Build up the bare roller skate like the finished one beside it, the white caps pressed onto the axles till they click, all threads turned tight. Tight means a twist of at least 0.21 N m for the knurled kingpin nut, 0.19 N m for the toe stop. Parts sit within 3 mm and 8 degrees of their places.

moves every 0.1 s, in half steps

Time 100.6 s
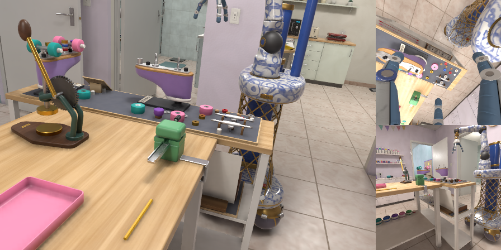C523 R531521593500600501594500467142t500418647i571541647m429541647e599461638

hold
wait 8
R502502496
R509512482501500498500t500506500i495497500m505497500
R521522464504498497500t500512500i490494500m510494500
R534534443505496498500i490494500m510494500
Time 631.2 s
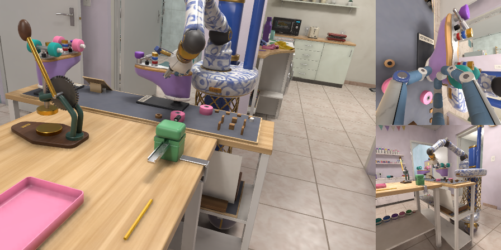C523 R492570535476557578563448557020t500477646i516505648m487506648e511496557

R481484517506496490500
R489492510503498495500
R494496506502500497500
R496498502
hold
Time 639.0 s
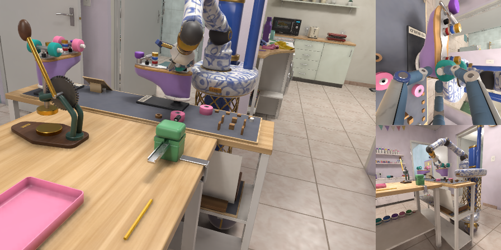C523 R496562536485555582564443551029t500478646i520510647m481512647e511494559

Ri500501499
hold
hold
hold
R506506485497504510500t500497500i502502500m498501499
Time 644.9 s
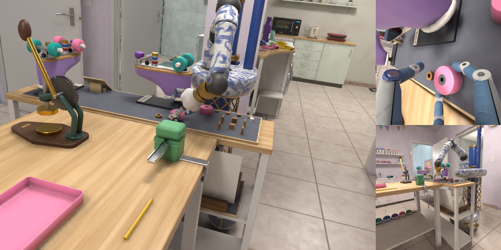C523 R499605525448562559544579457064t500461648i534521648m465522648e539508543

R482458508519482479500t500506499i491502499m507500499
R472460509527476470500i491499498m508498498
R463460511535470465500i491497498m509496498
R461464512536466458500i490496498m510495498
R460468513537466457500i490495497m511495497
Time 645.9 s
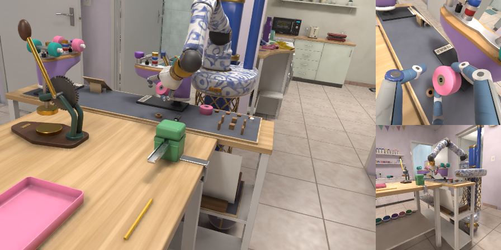C523 R479586532457558570590521538059t500465647i533518647m465518647e520500551

R462470517533468452500m516496496
R461468519530468453500i486496496m516496496
R461468519527470453500m517497496
R463468520524476459500i485497496
R466470519520480465500i484498496m518497496
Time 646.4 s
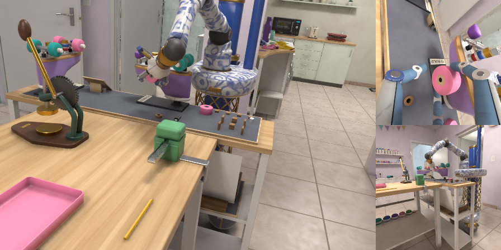C523 R469577537463556574575472559057t500465647i534517647m466517647e511498556

R472474516516484472500m519497496
R479480513511490481500i483498496m519497495
R486486508506494490500i482498496m520497495
R491490504503496495500i482499496
R496494502i481499496m521498495
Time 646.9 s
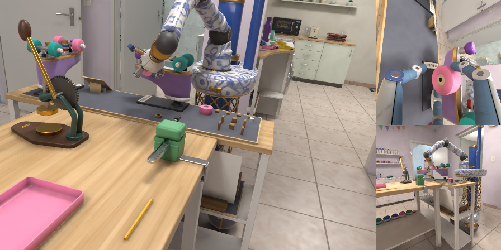C523 R464573540464555575566457562057t500465647i534517647m466517647e507496559

Rm522498495
R500500500i480499495
Ri479499495m522497494
Ri478499495m523497494
hold
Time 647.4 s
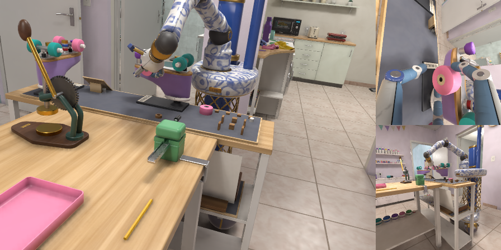C523 R464573540464555575566457562058t500465647i534518647m467518647e507496559

Ri477498494m524497494
hold
Ri476497493m525497493
Ri475497493
hold
R491494504i474497492m526497492
R474484508497500501500
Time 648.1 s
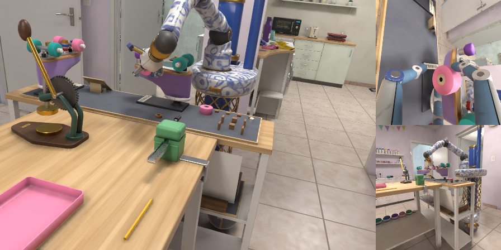C523 R463572541464555575566458562058t500465647i534518647m467518647e507496559

R461476512i473497492m527497492
R456472516497498501500
R460476516496498502500i472497491m528497491
R473484514i472496491
R487490511i471496491m529497491
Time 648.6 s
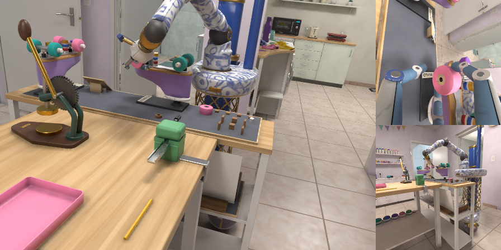C523 R453567544463557573566460564058t500465647i533518647m467518647e504492564

R498494508i471496490m529497490
R501498505i470496490
Rm530497490
hold
Ri469495489m531497489
hold
Ri468495489
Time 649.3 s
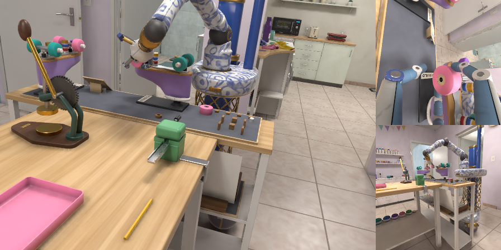C523 R453566545463557573566460564058t500465647i533518647m467518647e504491565

R502498504m532496489
R503498506498500499500i467495488m532496488
hold
R502500504i466495488m533496488
R501500505i466495487
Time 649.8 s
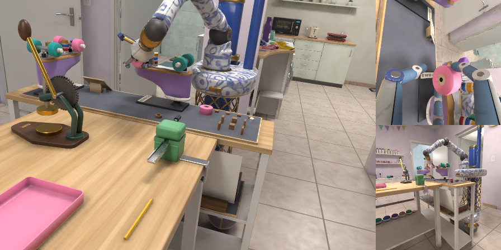C523 R454566546463558573566460564057t500465647i533518647m467518647e505490565

R501498505i465495487
R501498505m534496487
R503500506i464494486
R504500509
R503498511
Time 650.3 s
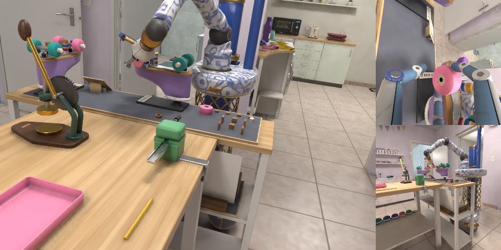C523 R454566548463558573565460564057t500465647i533518647m467518647e505489567

R503498511i463494485m535496486
R504500509
R504498509i462494485m536496486
R504498509
R503500511i462494484m537495485
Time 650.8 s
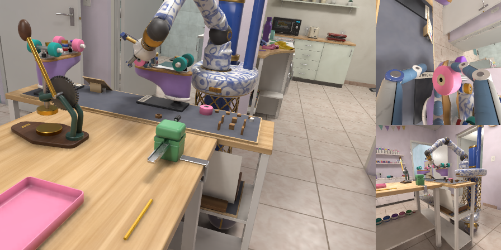C523 R455566551463558573565461564057t500465647i533518647m467518647e505487568

R503500511i461494484
R504498509
R504498509
R503498511i460493483m538495484
R503500511
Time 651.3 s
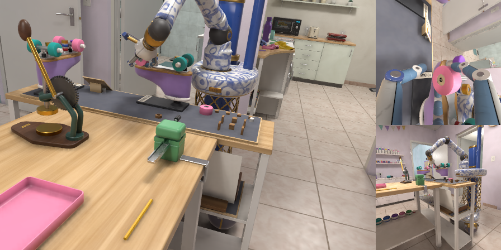C523 R456566554463558573565460564057t500465647i533518647m467518647e506485570

R503500511m539495484
R504498509i459493482m539495483
R504498509
R504498509m540495483
R502500508i458493482
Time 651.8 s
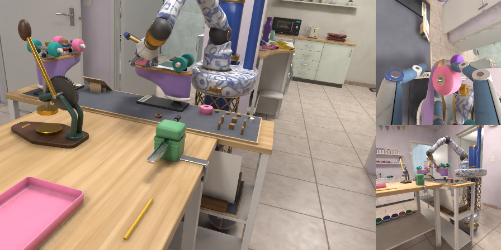C523 R457566556463558573565461564057t500465647i533518647m467518647e506483571

R501500505
R501498505i458493481m540495482
Rm541495482
hold
hold
Rt500494500i462497484m537498484
